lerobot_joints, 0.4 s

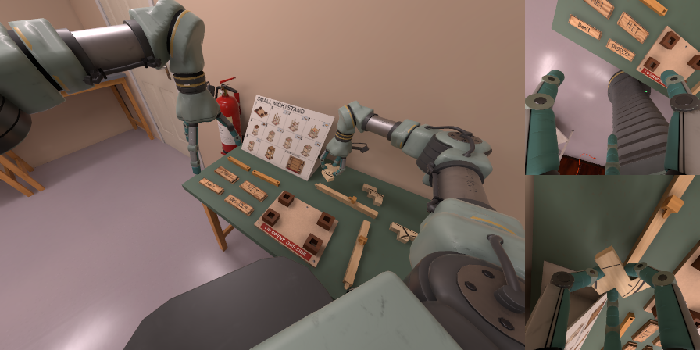R joints 81 65 -86 74 -125 103 44, 499 -527 99, 0 0 -100, -39 92 0, 32, tips 0 -21 146, 24 14 148, -20 12 148. L joints 114 2 -95 70 -105 115 -60, 510 -52 330, 0 0 -100, 0 -100 0, 142, tips 0 82 147, 71 -41 147, -71 -41 147. Torso joints 347. Base. Camera 102 -35 605, 66 -28 -70, -39 -92 0
{"right_j1.pos": 80.8, "right_j2.pos": 65.4, "right_j3.pos": -85.8, "right_j4.pos": 74.2, "right_j5.pos": -124.7, "right_j6.pos": 102.5, "right_j7.pos": 44.0, "right_grip.pos": 23, "right_thumb_x.pos": 0.0, "right_thumb_y.pos": -21.2, "right_thumb_z.pos": 145.9, "right_index_x.pos": 24.4, "right_index_y.pos": 14.0, "right_index_z.pos": 147.7, "right_middle_x.pos": -19.8, "right_middle_y.pos": 11.9, "right_middle_z.pos": 148.0, "left_j1.pos": 113.7, "left_j2.pos": 1.5, "left_j3.pos": -95.1, "left_j4.pos": 69.7, "left_j5.pos": -104.7, "left_j6.pos": 115.4, "left_j7.pos": -60.3, "left_grip.pos": 100, "left_thumb_x.pos": 0.0, "left_thumb_y.pos": 82.0, "left_thumb_z.pos": 146.6, "left_index_x.pos": 71.1, "left_index_y.pos": -41.1, "left_index_z.pos": 146.5, "left_middle_x.pos": -71.1, "left_middle_y.pos": -41.0, "left_middle_z.pos": 146.5, "t1.pos": 347.1, "forward.pos": 0.0, "left.pos": 0.0, "turn_left.pos": 0.0}

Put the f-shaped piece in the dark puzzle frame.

{"right_j1.pos": 77.0, "right_j2.pos": 66.0, "right_j3.pos": -79.9, "right_j4.pos": 82.8, "right_j5.pos": -128.2, "right_j6.pos": 105.9, "right_j7.pos": 89.1, "right_grip.pos": 13, "right_thumb_x.pos": 0.0, "right_thumb_y.pos": -13.8, "right_thumb_z.pos": 143.0, "right_index_x.pos": 14.6, "right_index_y.pos": 8.1, "right_index_z.pos": 144.4, "right_middle_x.pos": -9.3, "right_middle_y.pos": 6.3, "right_middle_z.pos": 144.0, "left_j1.pos": 113.7, "left_j2.pos": 1.5, "left_j3.pos": -95.1, "left_j4.pos": 69.7, "left_j5.pos": -104.7, "left_j6.pos": 115.4, "left_j7.pos": -60.3, "left_grip.pos": 100, "left_thumb_x.pos": 0.0, "left_thumb_y.pos": 82.0, "left_thumb_z.pos": 146.6, "left_index_x.pos": 71.1, "left_index_y.pos": -41.1, "left_index_z.pos": 146.5, "left_middle_x.pos": -71.1, "left_middle_y.pos": -41.0, "left_middle_z.pos": 146.5, "t1.pos": 347.1, "forward.pos": 0.0, "left.pos": 0.0, "turn_left.pos": 0.0}
